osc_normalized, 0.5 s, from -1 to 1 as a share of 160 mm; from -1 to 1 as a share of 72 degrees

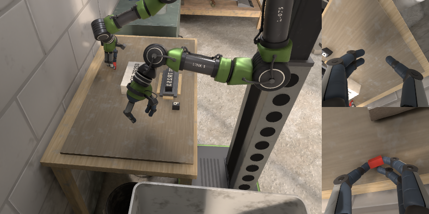R 611 -237 39, 0 0 -100, 17 98 0, 19, tips 0 -19 144, 12 23 147, -12 10 144. L 404 230 138, 0 0 -100, 76 65 0, 48, tips 0 33 146, 12 -32 146, -12 -32 147. Base. Camera 291 886 804, 5 -72 -69, -100 -6 0

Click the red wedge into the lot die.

[-0.206, 0.149, 0.378, -0.007, 0.025, 0.094, 0.94, 0.000, 0.000, 0.000, 0.000, 0.000, 0.000, 0.000, 0.000, 0.000, 0.002, 0.000, -0.001, 0.000, 0.000, 0.000, 0.23, 0.000, 0.000, 0.000, 0.000, 0.000, 0.000, 0.000, 0.000, 0.000, 0.000, 0.000, 0.000]
